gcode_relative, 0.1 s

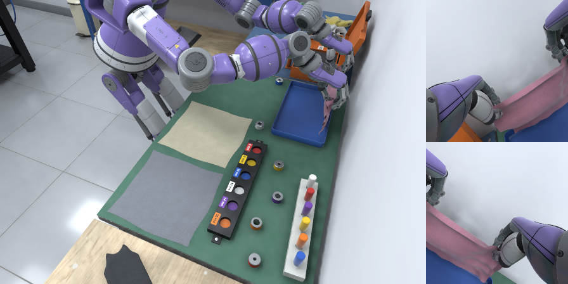R 706 -91 148, 23 0 -97, 97 0 23, 1, tips 16 42 121, 21 57 124, 4 59 124, -12 56 122. L 705 98 143, 24 0 -97, -97 0 -24, 0, tips 15 -41 123, 21 -55 125, 4 -57 124, -13 -52 122. Base. Camera 649 -899 731, -27 63 -73, 92 39 0

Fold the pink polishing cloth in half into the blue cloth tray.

T1 G91 G1 X-0.1 Y-0.1 Z-2.1 A0.0 B0.0 C0.0 S0.0
T2 G91 G1 X0.1 Y-0.4 Z-1.7 A0.2 B-0.1 C0.0 S0.0
